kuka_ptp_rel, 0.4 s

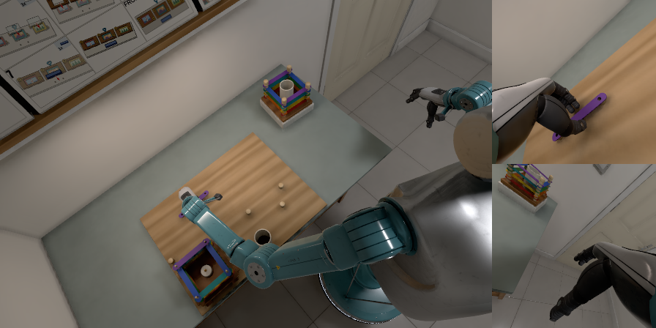R joints 13 17 -8 136 11 -103 18, 414 -227 169, 0 0 -100, 100 0 0, 96, tips 15 -12 123, 21 106 124, 4 106 125. L joints 10 46 16 64 46 -48 -6, 436 651 30, 3 2 -100, -90 -43 -4, 27, tips 15 -27 124, 21 -69 125, 4 -69 126. Torso joints 340. Base. Camera -4 452 1070, 45 -4 -89, -31 -94 -12

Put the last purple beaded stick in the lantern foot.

R: PTP_REL {A1 0.04, A2 -0.02, A3 -0.07, A4 -0.01, A5 -0.06, A6 -0.03, A7 0.02}
L: PTP_REL {A1 0.14, A2 -0.19, A3 -0.13, A4 -0.53, A5 0.09, A6 0.42, A7 -0.37}
L: GRIP(21.4)
L: SET_thumb({thumb_x 0.4, thumb_y -3.7, thumb_z -0.2})
L: SET_index({index_x 0.5, index_y 0.4, index_z -0.1})
L: SET_middle({middle_x 0.5, middle_y 0.7, middle_z -1.0})
